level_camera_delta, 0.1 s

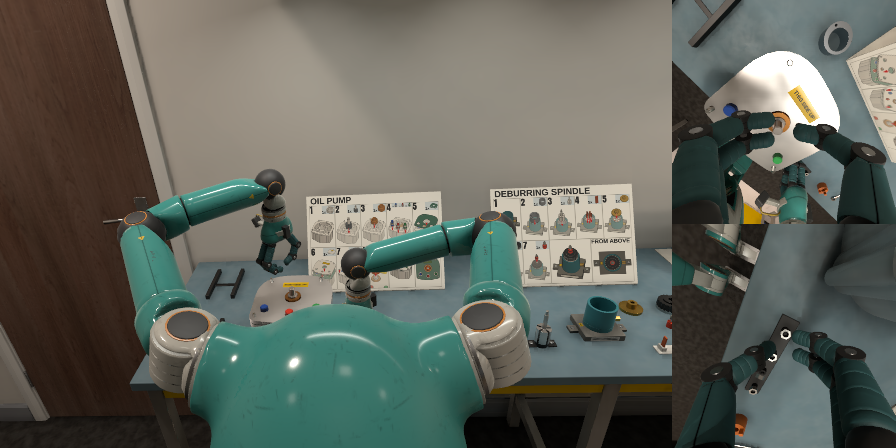R 15 775 842, 0 100 1, -47 -1 88, 17, tips 0 -18 145, 12 17 146, -12 17 147. L -177 622 968, 1 100 0, 65 -1 76, 18, tips 0 18 129, 12 -17 131, -12 -17 131. Base. Camera 828, -3 46 89, 100 6 0

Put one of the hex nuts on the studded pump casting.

R499508498500500500501t500500499i500501500m500501500 L500500500500500500501t500500500i500500500m500500500 B500500500
